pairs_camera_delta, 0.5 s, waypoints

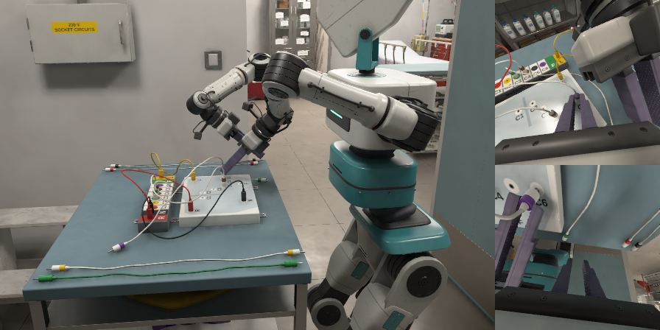R 40 -41 1463, 75 60 27, -8 -33 94, 26. L -67 11 1388, -62 63 47, 34 -32 88, 13. Base. Camera 523, -2 -95 -32

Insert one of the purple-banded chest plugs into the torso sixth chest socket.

R: position x=+0 y=+0 z=+0 | L: position x=+3 y=+23 z=+7 rotation rx=+0.0 ry=+0.0 rz=+0.1 grip=-13 | base forward=+0 left=+0 turn_left=+0.0
